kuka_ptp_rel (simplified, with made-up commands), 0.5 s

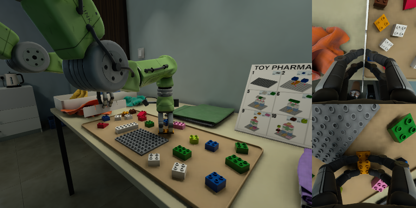R joints -20 27 -9 76 141 116 114, 527 -37 771, 0 0 -100, 68 73 0, 19, tips 18 -19 132, 18 17 132, -18 17 132, -18 -17 132. L joints 20 -24 64 60 44 -125 118, 435 323 838, 0 -1 -100, 7 -100 1, 0, tips 18 8 146, 18 -6 146, -18 -7 146, -18 7 146. Torso joints 744. Base. Camera 118 -455 1031, 63 74 -24, 75 -66 -3

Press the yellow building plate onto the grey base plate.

R: PTP_REL {A1 -0.10, A2 -0.42, A3 0.61, A4 1.14, A5 -1.14, A6 2.06, A7 -1.29}
R: GRIP(4.1)
R: SET_thumb({thumb_x 0.0, thumb_y 17.3, thumb_z -12.1})
R: SET_index({index_x 0.0, index_y -25.4, index_z -21.2})
R: SET_middle({middle_x 0.0, middle_y -27.9, middle_z -20.5})
R: SET_ring({ring_x 0.0, ring_y 27.7, ring_z -20.9})
L: PTP_REL {A1 3.88, A2 1.85, A3 -4.00, A4 -0.64, A5 -2.63, A6 4.35, A7 -6.07}
